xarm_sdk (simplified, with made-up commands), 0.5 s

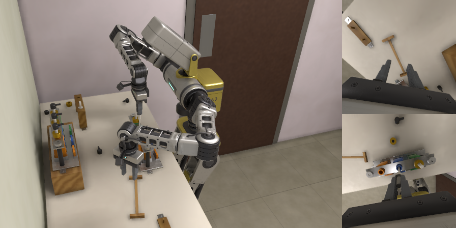R 275 14 1091, 0 0 -100, 0 -100 0, 11. L 402 345 1023, 0 0 -100, 66 -75 0, 42. Base. Camera 600 1325 1983, -29 -78 -56, -95 33 3
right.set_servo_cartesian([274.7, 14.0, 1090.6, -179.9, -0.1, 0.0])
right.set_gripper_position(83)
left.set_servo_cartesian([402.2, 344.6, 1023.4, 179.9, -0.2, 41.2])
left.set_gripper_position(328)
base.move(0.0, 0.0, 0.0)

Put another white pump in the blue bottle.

right.set_servo_cartesian([274.4, 13.9, 1010.8, -179.9, -0.1, 0.1])
right.set_gripper_position(61)
left.set_servo_cartesian([402.2, 344.7, 1023.3, 179.9, -0.2, 41.2])
base.move(-0.1, 0.0, 0.0)
